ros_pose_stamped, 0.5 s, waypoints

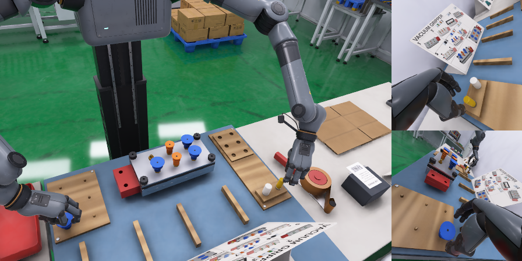R 441 -336 81, 0 1 -100, 35 94 1, 58, tips 17 10 123, 27 84 125, 6 84 124, -13 40 67. L 607 376 108, 0 0 -100, -76 65 1, 30, tips 17 -24 124, 26 -70 125, 6 -70 124, -13 -40 67. Base. Camera 937 -230 821, -62 39 -68, 46 88 9
right_pose: {position: {x: 0.4415, y: -0.3365, z: 0.0806}, orientation: {x: -0.180, y: -0.984, z: -0.005, w: 0.002}}
right_gripper: {position: 0.0580}
right_thumb: {thumb_x: 0.0166, thumb_y: 0.0096, thumb_z: 0.1232}
right_index: {index_x: 0.0270, index_y: 0.0841, index_z: 0.1245}
right_middle: {middle_x: 0.0056, middle_y: 0.0841, middle_z: 0.1241}
right_ring: {ring_x: -0.0131, ring_y: 0.0398, ring_z: 0.0668}
left_pose: {position: {x: 0.6068, y: 0.3759, z: 0.1078}, orientation: {x: 0.420, y: -0.908, z: -0.003, w: 0.001}}
left_gripper: {position: 0.0297}
left_thumb: {thumb_x: 0.0170, thumb_y: -0.0239, thumb_z: 0.1236}
left_index: {index_x: 0.0256, index_y: -0.0704, index_z: 0.1250}
left_middle: {middle_x: 0.0056, middle_y: -0.0698, middle_z: 0.1244}
left_ring: {ring_x: -0.0131, ring_y: -0.0402, ring_z: 0.0665}
base: {forward: 0.0000, left: 0.0000, turn_left: 0.000}

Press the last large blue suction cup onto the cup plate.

right_pose: {position: {x: 0.4334, y: -0.3309, z: 0.0455}, orientation: {x: -0.175, y: -0.984, z: 0.000, w: 0.003}}
right_gripper: {position: 0.0492}
right_thumb: {thumb_x: 0.0166, thumb_y: 0.0156, thumb_z: 0.1232}
right_index: {index_x: 0.0260, index_y: 0.0791, index_z: 0.1245}
right_middle: {middle_x: 0.0056, middle_y: 0.0791, middle_z: 0.1241}
right_ring: {ring_x: -0.0132, ring_y: 0.0398, ring_z: 0.0670}
left_pose: {position: {x: 0.6068, y: 0.3761, z: 0.1077}, orientation: {x: 0.420, y: -0.908, z: -0.003, w: 0.001}}
left_thumb: {thumb_x: 0.0171, thumb_y: -0.0238, thumb_z: 0.1231}
left_index: {index_x: 0.0255, index_y: -0.0703, index_z: 0.1250}
left_middle: {middle_x: 0.0056, middle_y: -0.0700, middle_z: 0.1244}
left_ring: {ring_x: -0.0131, ring_y: -0.0402, ring_z: 0.0666}
base: {forward: 0.0001, left: 0.0000, turn_left: 0.000}
